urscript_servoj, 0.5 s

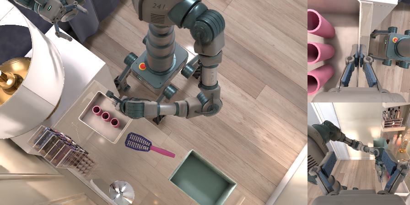R joints 42 19 2 124 -63 89 -12, 339 -95 518, -20 98 -7, 98 19 -10, 96. L joints 26 33 -37 112 -117 81 -36, 419 83 102, 7 -55 -83, -99 -12 0, 2. Torso joints 381. Camera 547 429 1531, -17 -15 -98, -65 76 0
servoj([0.7366, 0.3336, 0.0398, 2.1570, -1.0970, 1.5482, -0.2134]) # right
rq_move(0) # right
servoj([0.4463, 0.5847, -0.6434, 1.9621, -2.0411, 1.4100, -0.6343]) # left
rq_move(249) # left
set_torso([0.381])

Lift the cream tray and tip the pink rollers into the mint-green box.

servoj([0.7352, 0.3335, 0.0398, 2.1569, -1.0975, 1.5488, -0.2145]) # right
servoj([0.3716, 0.7285, -0.4355, 2.1782, -2.0493, 1.4591, -0.3020]) # left
rq_move(254) # left
